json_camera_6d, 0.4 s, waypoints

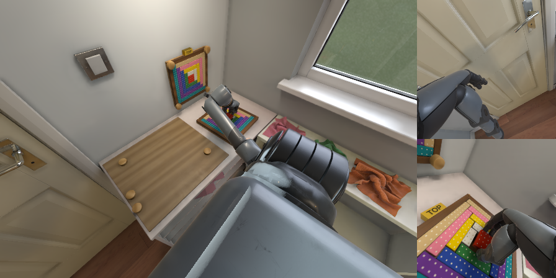R 110 -134 871, 0 64 77, 64 -59 49, 39, tips 17 19 123, 26 75 125, 6 75 124, -13 42 57. L -643 374 215, 0 63 78, 77 50 -40, 96, tips 17 13 122, 29 -106 123, 6 -107 125, -18 -107 121. Base. Head -50 51. Camera 639, 0 -63 -78
{"right": {"position": [0.110, -0.134, 0.871], "rotation": [-0.772, -0.488, 0.408, 0.636, -0.593, 0.494], "gripper": 0.039, "thumb": [0.017, 0.019, 0.123], "index": [0.026, 0.075, 0.125], "middle": [0.006, 0.075, 0.124], "ring": [-0.013, 0.042, 0.057]}, "left": {"position": [-0.643, 0.374, 0.215], "rotation": [0.639, -0.597, 0.485, 0.769, 0.496, -0.404], "gripper": 0.096, "thumb": [0.017, 0.013, 0.122], "index": [0.029, -0.106, 0.123], "middle": [0.006, -0.107, 0.125], "ring": [-0.018, -0.107, 0.121]}, "base": [0.000, 0.000, 0.000], "head": [-0.878, 0.888]}

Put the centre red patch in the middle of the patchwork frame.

{"right": {"position": [0.110, -0.127, 0.878], "rotation": [-0.772, -0.499, 0.394, 0.636, -0.598, 0.488], "gripper": 0.025, "thumb": [0.018, 0.029, 0.122], "index": [0.026, 0.069, 0.124], "middle": [0.006, 0.070, 0.123], "ring": [-0.013, 0.041, 0.058]}, "left": {"position": [-0.644, 0.375, 0.216], "rotation": [0.639, -0.597, 0.485, 0.769, 0.496, -0.403], "gripper": 0.096, "thumb": [0.017, 0.013, 0.122], "index": [0.029, -0.106, 0.124], "middle": [0.006, -0.107, 0.125], "ring": [-0.018, -0.107, 0.121]}, "base": [0.000, 0.000, 0.000], "head": [-0.876, 0.888]}
